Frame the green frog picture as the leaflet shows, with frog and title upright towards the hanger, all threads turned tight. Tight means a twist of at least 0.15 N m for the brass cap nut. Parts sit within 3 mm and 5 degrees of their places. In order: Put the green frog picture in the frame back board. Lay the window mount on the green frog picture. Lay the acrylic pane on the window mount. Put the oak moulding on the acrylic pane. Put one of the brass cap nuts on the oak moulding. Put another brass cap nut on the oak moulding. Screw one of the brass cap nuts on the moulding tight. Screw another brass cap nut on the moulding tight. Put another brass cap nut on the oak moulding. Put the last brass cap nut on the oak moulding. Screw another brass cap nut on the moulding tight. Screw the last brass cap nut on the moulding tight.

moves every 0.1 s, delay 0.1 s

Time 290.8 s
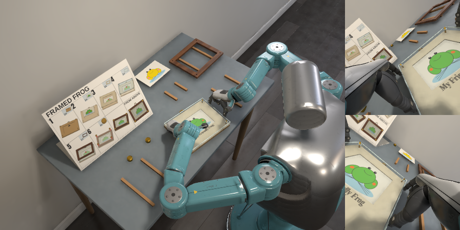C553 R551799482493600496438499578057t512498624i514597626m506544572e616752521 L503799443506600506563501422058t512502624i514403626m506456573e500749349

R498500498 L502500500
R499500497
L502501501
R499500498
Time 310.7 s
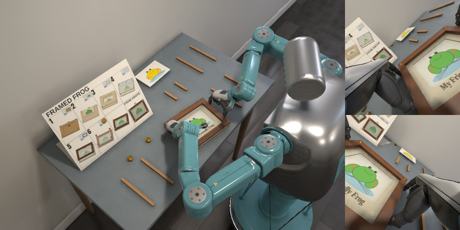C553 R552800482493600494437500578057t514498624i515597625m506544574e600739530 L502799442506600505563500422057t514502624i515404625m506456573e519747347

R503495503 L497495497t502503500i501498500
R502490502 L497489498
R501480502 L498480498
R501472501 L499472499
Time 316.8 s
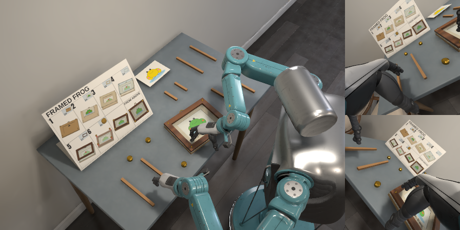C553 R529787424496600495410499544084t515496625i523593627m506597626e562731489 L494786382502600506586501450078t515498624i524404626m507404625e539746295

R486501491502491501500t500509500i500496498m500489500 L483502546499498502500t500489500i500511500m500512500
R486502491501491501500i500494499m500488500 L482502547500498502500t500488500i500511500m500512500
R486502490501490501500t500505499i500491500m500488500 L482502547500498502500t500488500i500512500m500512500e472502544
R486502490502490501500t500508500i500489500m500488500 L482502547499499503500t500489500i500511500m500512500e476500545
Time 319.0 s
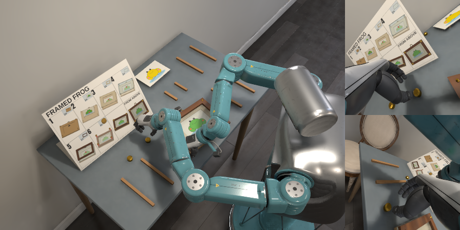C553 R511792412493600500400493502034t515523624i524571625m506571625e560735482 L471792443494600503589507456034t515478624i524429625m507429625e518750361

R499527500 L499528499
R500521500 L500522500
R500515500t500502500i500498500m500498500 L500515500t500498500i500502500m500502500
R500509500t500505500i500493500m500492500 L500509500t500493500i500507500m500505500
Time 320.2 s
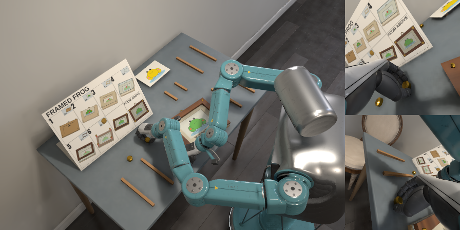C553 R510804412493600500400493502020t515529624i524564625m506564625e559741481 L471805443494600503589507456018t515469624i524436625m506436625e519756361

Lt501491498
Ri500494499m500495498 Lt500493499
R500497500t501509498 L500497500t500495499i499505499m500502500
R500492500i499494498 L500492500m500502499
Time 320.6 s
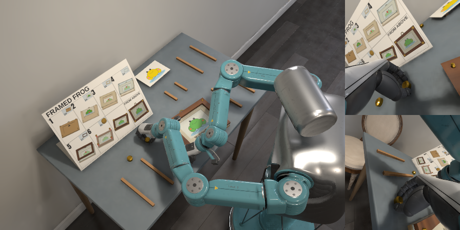C553 R510804412493600500400493502018t515530624i524563625m507563625e559741481 L471804443494600503589507456018t515470624i524437626m506437625e519756361

R500475500 L500477500t501493498
R501461501500499500500e503476504 L501464500501499501500t501493498e497480498
R503460509500495500500 L505461496501496501500
R505469519500491500500 L510468491500492500500
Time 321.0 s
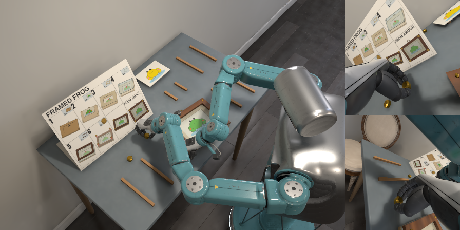C553 R511790414493600500400493498018t515530624i524562625m507562625e561733484 L471791442493600504590508458018t515470624i524436626m507437624e518749360

R508484529500486499500 L514482488499487499500
R510495534500482499500 L517493485500483500500t501492498
R511500536500481500500e525500546 L520499483500481500500t501491498i499506498m500503499
R510501537500481500500e528500544 L521501482499480500500t501490497
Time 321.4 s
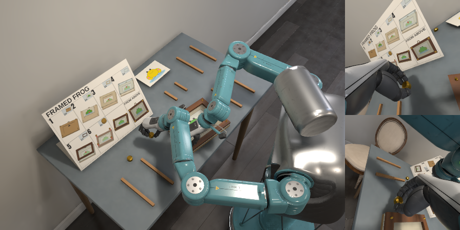C553 R515786428493600498404493474018t515530624i524562625m507562625e569731503 L479786436492600502598508480018t515470624i524437626m507437624e517747357

R511501537500481500500e530501540 L521502483499480500500
R511501537500481499500 L521502485500481500500
R511501537500481499500 L522502488500481499500e501500507
R511501537500481499500 L524502490499481499500e501494511
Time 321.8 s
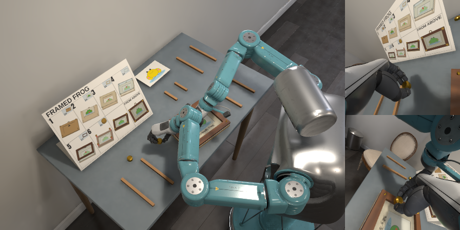C553 R521787446494600496417493445018t515530624i524562625m507562625e583732519 L489787429492600500599508513018t515469624i524436625m507437624e517748358

R510501538500481500500 L525502493499481500500e501488514
R510501537501481500500 L526502496499481500500e502485517
R510502537501480500500 L526501499500481499500e504485522
R509501536500480500500 L527501501500480499500e505480523
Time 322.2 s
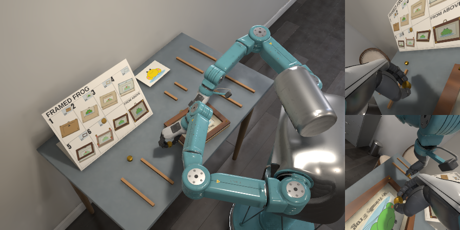C553 R525787460495600495433493426018t515530624i524562625m507562625e596735528 L499787427493600498593508536018t515469624i524436625m507437624e518742365

R508501530500480500500 L528502503499480499500e507475525
R507501523500480500500 L528502504499481500500e510473528
R506500520500481500500 L528501505500481500500e512475527
R505500520501481500500 L528501506500481500500e513481527
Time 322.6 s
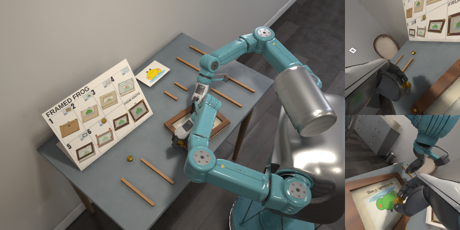C553 R528787472497600493460492408018t515530624i524562625m507562625e600740531 L513788428494600496576508565018t515469624i524436625m507437624e522732376

R505501520501480500500 L524501505499484500500e512486522
R505502520501480500500 L518501504499488499500e509492516
R505501520500481500500 L510500502500493499500e505496508
R505501520500481499500 Lt501495499i500505499m500502500
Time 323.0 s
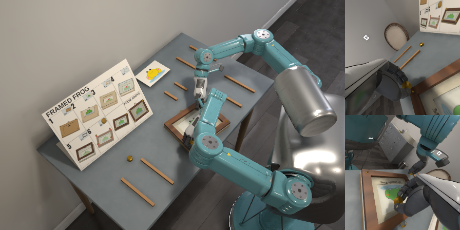C553 R531788480498600493485493401018t515530624i524562625m507562625e598742530 L519789430495600494565508575018t515469624i524436625m507437624e526728383

R505500520501481500500
R505501520501481500500
R505501520501481500500
R505501519501481500500
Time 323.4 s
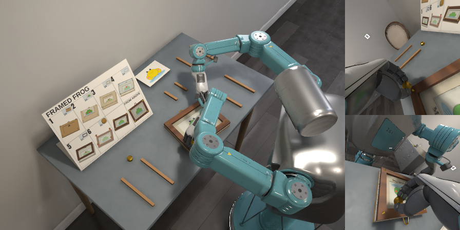C553 R533788490500600493518493402018t515530624i524562625m507562625e595743528 L519789430495600494565508575018t515470624i524437626m507437625e526728383

R504501517500484500500
R503500513500488499500
R502500507501493499500
R500500502501498500500
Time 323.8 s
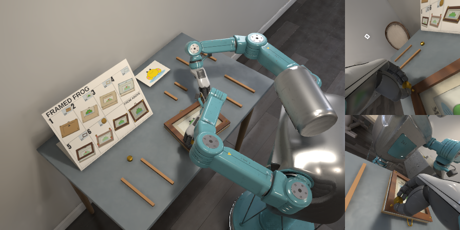C553 R535788495502600493532493406018t515530624i524562625m507562625e591744526 L519789430495600494565508575018t515470624i524437626m507437625e526728383

hold
hold
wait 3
R500503500 L500503500t502493499
R500506500 L501506500
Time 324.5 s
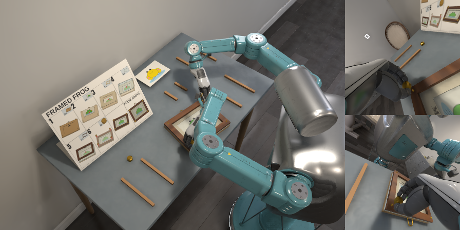C553 R535789495502600493532493406018t515530624i524562625m507562625e591744526 L519789430495600494565508575018t515470624i524437626m507437625e526728383

R500510500 L501509500501501500500
R500511499t502510498 L501511500e497510498
R500510499 L501510499e497512499
R500508500 L501507500e498510499
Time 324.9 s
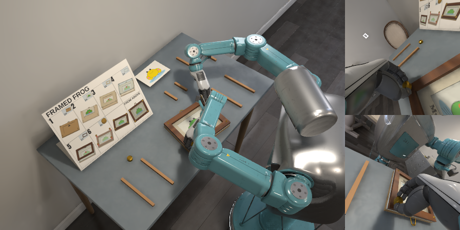C553 R534793494502600493532493406018t516530624i524563625m507562625e591746526 L520793430495600495566507575018t516470625i524437626m507437625e525732383

R500505500 L500505500t501494498e499506499
R500504500 L500504500t501495498e500502500
R500503500 L500504500m500501499
R500502500 Lt501494498
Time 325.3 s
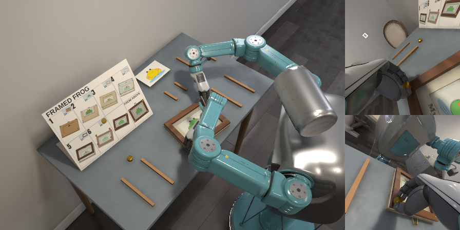C553 R534795494502600493532493406018t516530624i524563625m507562625e591747526 L520795430495600495566507575018t516470624i524437626m507437625e525733383

R500501500 Lt501492498i499505498m500502499
hold
Li499505498
Lt501490498i499506498m500503499
Rt501508498i499496499m500497499 Lt501492499i499505499m500502500
Rt500503500i500499500m500499500 Lt500498500i500502500m500501500
R500500500501500500500t500499500i500501500m500501500 L500500499t500501500i500499500m500499500
R500501499502500500500t500499500i500501500m500501500 L499501499502500498500t500502500i500499500m500498500
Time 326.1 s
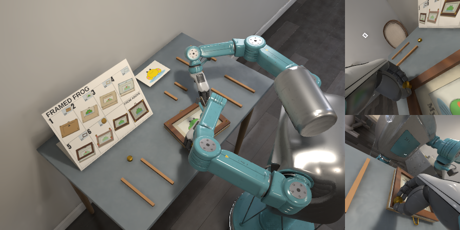C553 R534796494502600493532493406019t516529625i524563625m507562625e591747526 L520796430495600495566507575019t516471625i525437626m507437625e525733383

R500501499504500501500t500502500i500498500m500498500 L499501499503500497500t500497499i500502499m500502499e498495495
R501501499504500502500t499503499i500501500m500501500e502494502 L499501499503500497500t500497500i499501500m500500501
R501501499504500502500t500508498i500498499m500499499 L499501499503500497500t500492498i499503499m500502499e499493495
Rt500511497i499497499m500497499 Lt501487497i499505499m499504499
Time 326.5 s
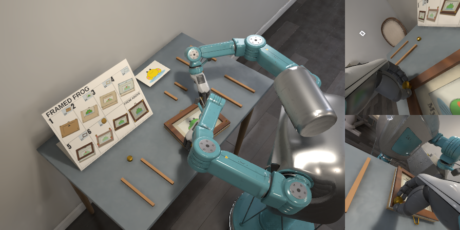C553 R535796494500600500532500405020t515529625i524564625m507563625e592745526 L519796430499600500566501575019t515471625i524437625m507437625e524731380

Rt501512497i499496499m500495499 Lt501485496i499506498m499505498
Rt501514496i499495499m499495498 Lt501487497
R500500499500502500500 L499500499500501500500t501488497m500503499
R500500499500512500500t501512497 L500500499500511500500t501490497i499504499m500502499
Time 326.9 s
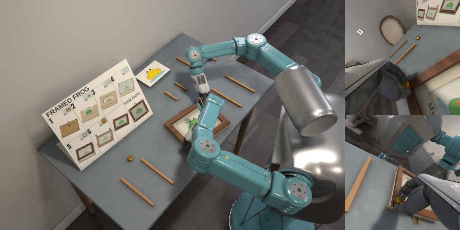C553 R535796494500600500532500405017t515530624i523562625m506562624e592745527 L519796430500600500566500575017t515470624i524438625m506439624e524731380

R500500499500523500500i500496499m500497499 L500500499500523500500
R500500499500533500500t501511497 L499500499500533500500t500492498m500501500
R500500499500539500500i499497499 L499500500500539500500e494488477
R500500499500542500500t502510497e535495515 L499500500500542500500
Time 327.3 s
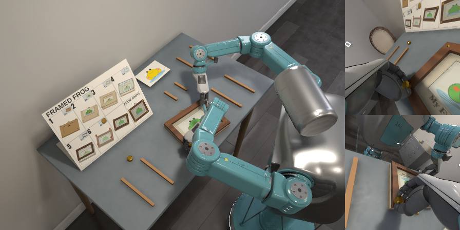C553 R535796494500600501494501400017t515530624i524562625m506562624e603745532 L519796430500600500589500545017t516470624i524437625m506438625e522727373

R500500499500542500500t502509498m500498500 L500500500500543500500i500504499
R500500499499542500500i499498500 L500500500500543500500
R500500500499543501500 L500500500500542499500t500493498e495495462
R500500500500542501500 L500500500500541499500
